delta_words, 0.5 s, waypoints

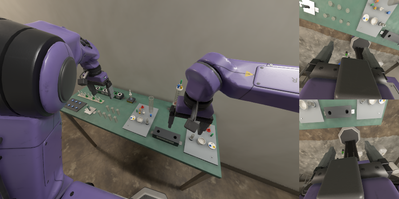R 128 320 200, 0 100 0, 97 0 -26, 94. L -247 339 407, 0 100 0, 97 0 -25, 94. Base. Camera 643, 0 68 73, 100 0 0

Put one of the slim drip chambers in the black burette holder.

R left 1 up 1 near 2 tipaway 0 L left 1 up 2 near 3 tipaway 0 B557498450
